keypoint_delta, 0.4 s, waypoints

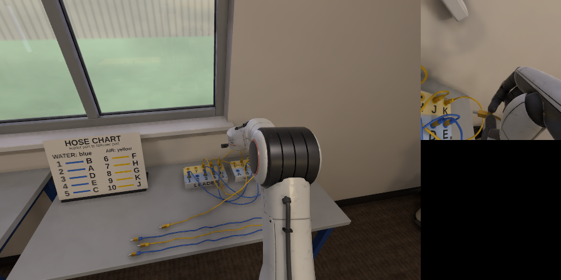R 284 576 783, 57 81 13, 32 -37 87, 0, tips 23 52 155, 26 78 157, 9 64 89, -14 61 79, -31 59 72. Base. Camera 774, 0 56 83, 100 0 0

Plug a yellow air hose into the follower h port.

R474510523522483508512483520t501522488i505479486m500500501r500500500l501499500
